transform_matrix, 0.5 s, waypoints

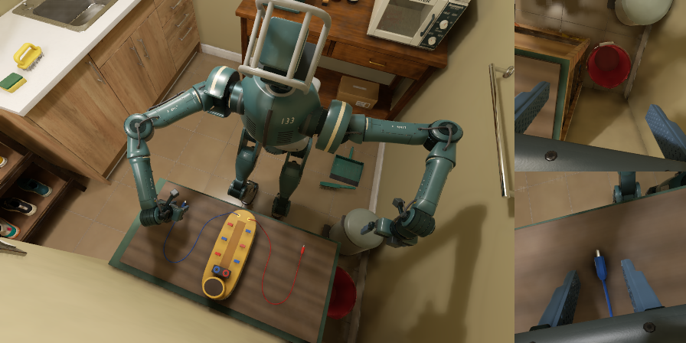R 439 -262 44, -50 -1 -87, -1 100 0, 48. L 317 494 195, 0 0 -100, -1 100 0, 110. Base. Camera 636 130 1040, -42 -13 -90, -36 93 3
right matrix: -0.866 -0.014 -0.500 0.439 -0.012 1.000 -0.006 -0.262 0.500 0.001 -0.866 0.044; gripper: 0.048
left matrix: -1.000 -0.007 -0.005 0.317 -0.007 1.000 0.003 0.494 0.005 0.003 -1.000 0.195; gripper: 0.110
base: 0.000 0.000 0.000

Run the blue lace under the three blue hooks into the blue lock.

right matrix: -0.866 -0.013 -0.500 0.431 -0.012 1.000 -0.005 -0.261 0.500 0.002 -0.866 0.025; gripper: 0.031
